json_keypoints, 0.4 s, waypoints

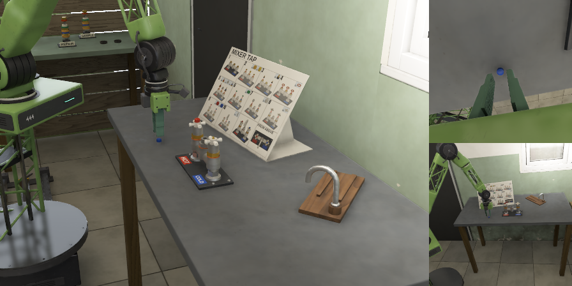R 693 -77 22, 0 0 -100, 71 -70 0, 25. Base. Camera 1435 -1300 616, -38 83 -40, 91 42 0
{"arm": {"points": [692.3, -77.0, 142.3, 676.7, -61.1, 22.3, 708.8, -93.0, 22.4]}, "base": [0.0, 0.0, 0.000]}

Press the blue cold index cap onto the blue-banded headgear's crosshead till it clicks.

{"arm": {"points": [692.7, -76.9, 120.9, 676.8, -61.0, 0.8, 709.0, -92.9, 0.9]}, "base": [0.3, -0.3, 0.000]}
